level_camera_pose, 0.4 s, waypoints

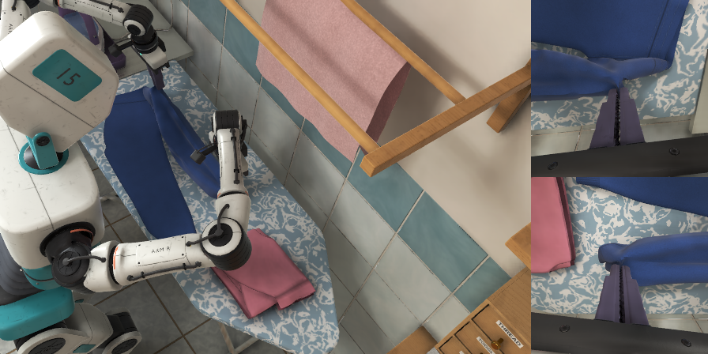R 81 1231 870, 11 99 6, -46 0 89, 2. L -139 1228 1208, 17 98 13, -62 1 78, 3. Base. Camera 1361, 12 80 59, 99 -14 0
R520808467511599506454500589002 L465807552517598513438501578003 B500500500

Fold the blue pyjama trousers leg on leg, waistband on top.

R514806463512599508447500585000 L459805548518598511445501584000
